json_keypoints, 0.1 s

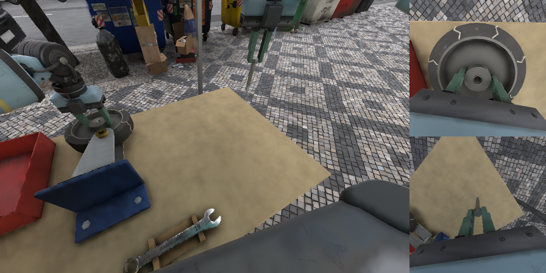R 586 -280 266, 1 0 -100, -26 -97 -1, 18. L 657 224 82, -1 0 -100, -3 -100 0, 54. Base. Camera 216 -22 424, 62 -19 -76, -29 -96 0
{"right": {"points": [585.6, -280.9, 386.2, 591.3, -262.1, 266.3, 581.4, -298.7, 266.1]}, "left": {"points": [658.2, 223.8, 202.3, 656.4, 186.6, 82.3, 658.2, 260.8, 82.3]}, "base": [0.0, 0.0, 0.000]}

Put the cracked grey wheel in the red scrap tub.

{"right": {"points": [584.0, -281.4, 387.0, 587.5, -271.2, 267.0, 582.3, -290.5, 266.9]}, "left": {"points": [673.4, 255.7, 209.3, 672.3, 223.1, 89.4, 673.7, 287.9, 89.2]}, "base": [-0.2, 0.0, 0.000]}
